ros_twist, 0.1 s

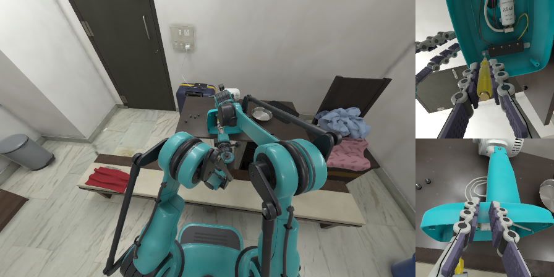R 769 -22 213, 72 -4 -70, -4 -100 2, 17. L 660 -6 156, 98 17 -11, -11 -4 -99, 14. Camera 50 7 766, 64 6 -77, 9 -100 0

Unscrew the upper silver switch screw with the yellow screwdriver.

right_twist: {linear: {x: 0.000, y: 0.000, z: 0.000}, angular: {x: 0.00, y: 0.00, z: 0.00}}
right_gripper: {position: 0.017}
left_twist: {linear: {x: 0.000, y: 0.006, z: 0.007}, angular: {x: -2.03, y: -0.37, z: 0.20}}
left_gripper: {position: 0.000}
